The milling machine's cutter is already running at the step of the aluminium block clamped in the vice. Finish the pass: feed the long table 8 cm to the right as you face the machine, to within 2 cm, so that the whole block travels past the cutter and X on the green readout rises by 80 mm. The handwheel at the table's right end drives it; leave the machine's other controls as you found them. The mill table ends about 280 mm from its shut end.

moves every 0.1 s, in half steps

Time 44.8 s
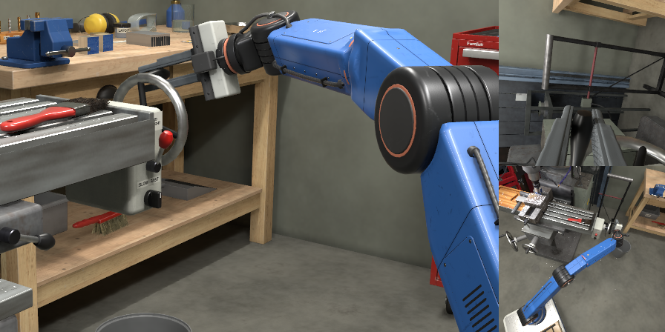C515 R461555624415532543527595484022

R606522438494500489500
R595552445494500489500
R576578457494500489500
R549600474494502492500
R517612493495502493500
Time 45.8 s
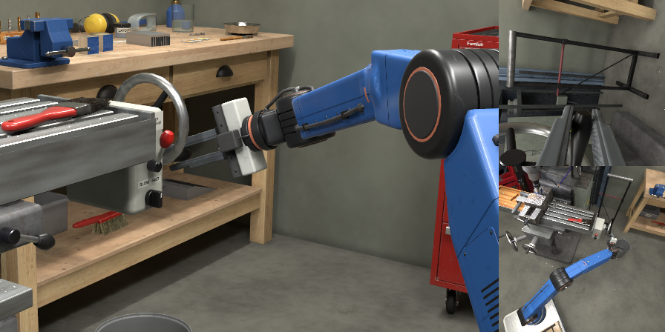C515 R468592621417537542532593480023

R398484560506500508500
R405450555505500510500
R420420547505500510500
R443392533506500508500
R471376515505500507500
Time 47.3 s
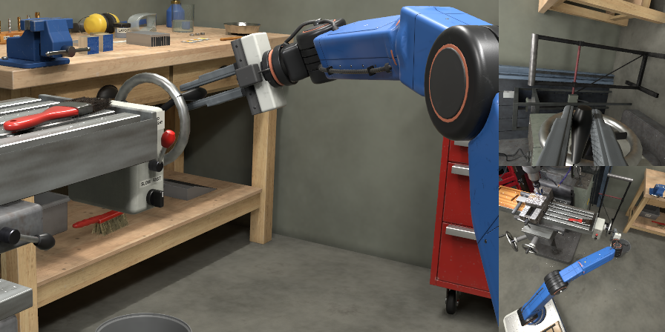C515 R479564615417537542532593481023

R519616493495500493500
R483618514
R451602532498500499500
R427580548502500501500
R408554558503500505500
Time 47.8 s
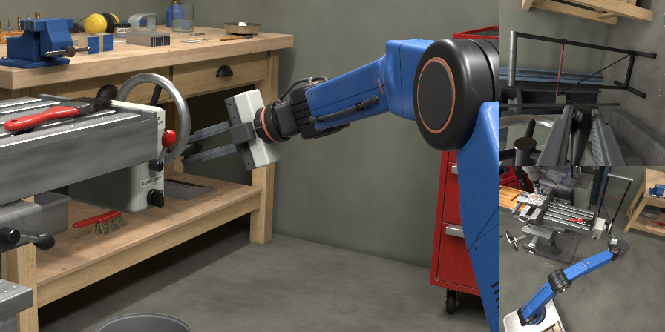C515 R474589619418538542533592481022

R397522562503500508500
R397486562505500510500
R404454557505500510500
R417422547505500510500
R440398533506500508500
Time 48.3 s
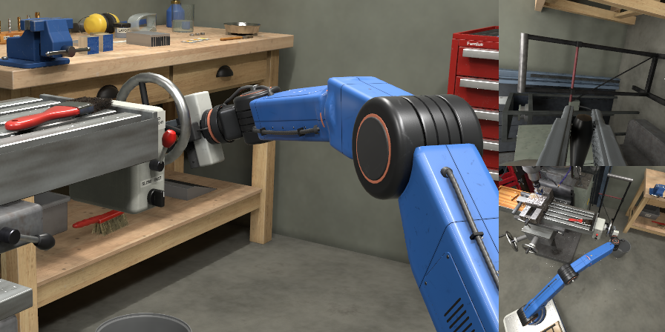C515 R450586634415531543526595484023

R471378515505500507500
R504370495
R541378474
R566400460500500497500
R589432445498500493500
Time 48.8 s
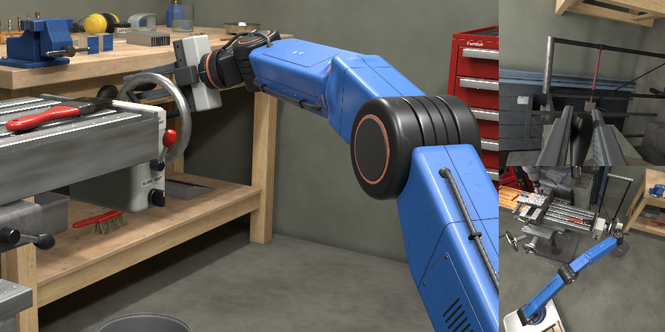C515 R452560633414528543524596485023

R586460450497500492500
R553482469
hold
R504494498498500499500
hold
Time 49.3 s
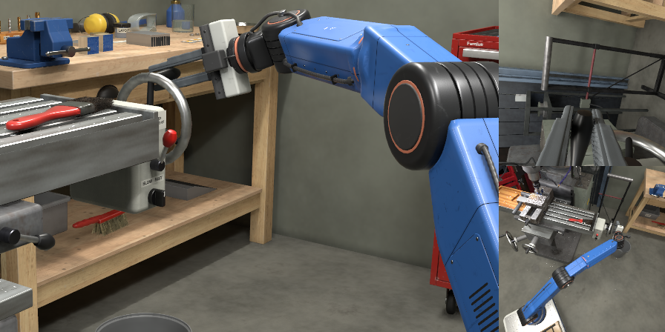C515 R463555626415531543527595484023

hold
R504494498
R507494498
R537498479498500496500
R578506456495500493500
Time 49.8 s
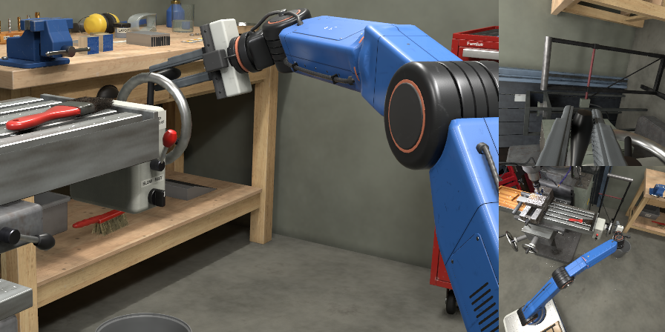C515 R464555625416532543528595483023

R599532443495500490500
R595560447495500490500
R569588462494500492500
R543608481494502492500
R503614503
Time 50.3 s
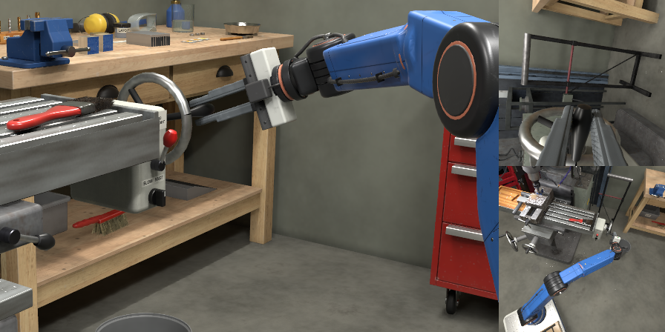C515 R483571614418539542534592480023

R469614524497500497500
R439594540500498500500
R417572553502500504500
R401540560503500505500
R396508563505500507500
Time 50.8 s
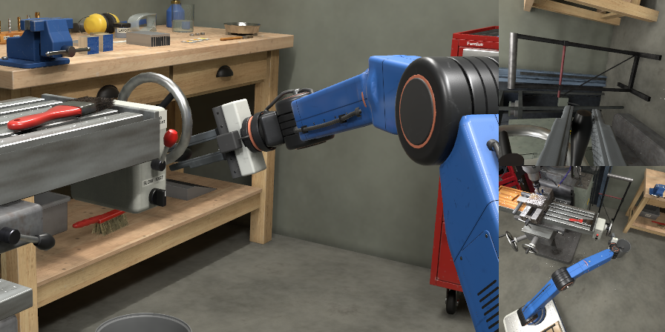C515 R468593625417536542531593481022

R399470559505500510500
R408440555505500510500
R427410542505500507500
R451388526505500507500
R483374507503500505500
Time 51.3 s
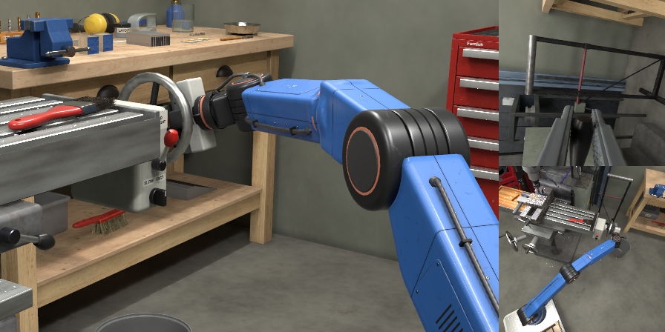C515 R447579638415529543525596485022

R519372487
R551388468
R580408453500500497500
R595440442497500492500
R603468438495502490500
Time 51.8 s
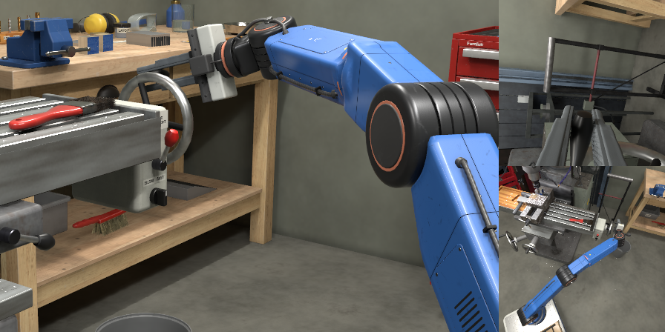C515 R459556630415530543526595485023

R607500437495500490500
R606526438494500489500
R593556448494500489500
R575582459494500489500
R545602478
